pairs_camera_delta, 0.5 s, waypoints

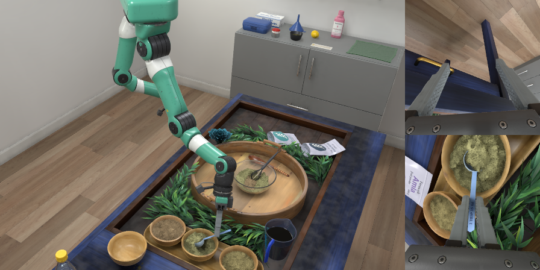R 52 347 1456, -12 99 12, 0 -12 99, 11. L -87 -50 2204, 43 67 61, -29 -54 79, 80. Base. Camera 1941, 4 -83 -56

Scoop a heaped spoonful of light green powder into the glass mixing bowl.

R: position x=+1 y=-11 z=+11 rotation rx=+8.6 ry=-22.7 rz=+5.4 grip=-10 | L: position x=+0 y=+0 z=+0 rotation rx=+0.0 ry=+0.0 rz=+0.0 | base forward=+0 left=+0 turn_left=+0.0
